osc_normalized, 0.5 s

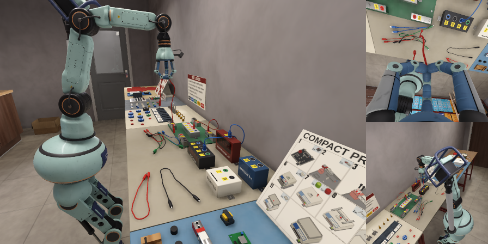R 424 -73 390, 0 -1 -100, -29 -96 1, 0, tips 0 -7 132, 6 4 133, -6 3 132. Base. Camera 242 -1034 499, 25 91 -33, 96 -27 -1

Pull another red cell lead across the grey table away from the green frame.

[0.000, 0.000, 0.000, 0.000, 0.000, 0.000, 1.00, 0.000, 0.000, 0.000, 0.000, 0.000, 0.000, 0.000, 0.000, 0.000, 0.000, 0.000, 0.000]
